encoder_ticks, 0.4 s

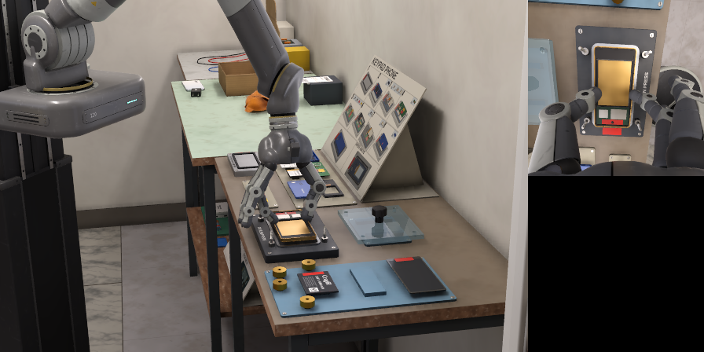R joints 4 49 35 118 117 -48 62, 514 156 857, 16 -19 -97, -77 -63 0, 47, tips 0 -37 176, 30 95 176, 0 34 178, -30 94 177. Torso joints 835. Camera 1349 -1352 1523, -48 81 -32, 86 50 -2
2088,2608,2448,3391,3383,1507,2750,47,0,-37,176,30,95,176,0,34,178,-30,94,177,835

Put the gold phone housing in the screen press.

2080,2620,2438,3387,3366,1515,2762,32,0,-31,174,30,95,176,0,25,176,-30,95,176,835
